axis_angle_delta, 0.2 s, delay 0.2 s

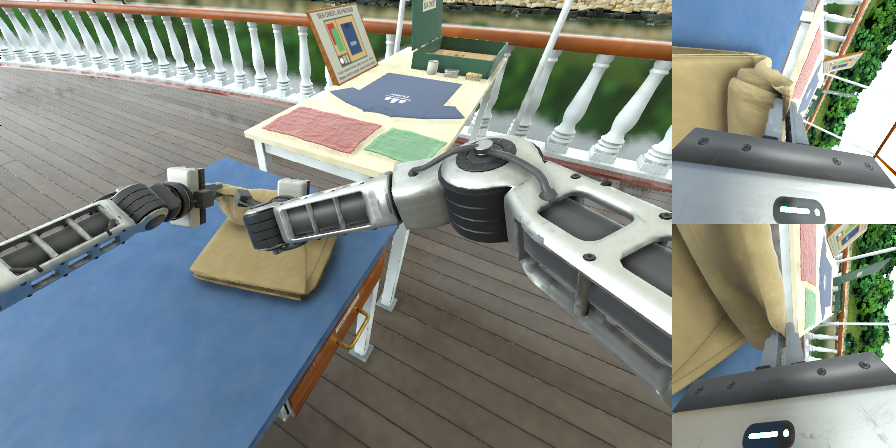R 620 12 969, 86 -25 -45, 43 -13 89, 7. L 682 218 967, 85 -25 -45, 43 -13 89, 7. Base. Head -5 42. Camera 123 -7 1348, 74 -6 -67, -9 -100 0

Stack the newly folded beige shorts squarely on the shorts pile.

right position: -1.0 0.3 -0.9; rotation: -0.11 -0.99 -0.12 0.3; gripper: 0.6
left position: -1.0 0.3 -0.9; rotation: -0.04 -1.00 -0.04 0.5; gripper: 0.4
base: 0.0 0.0 0.0
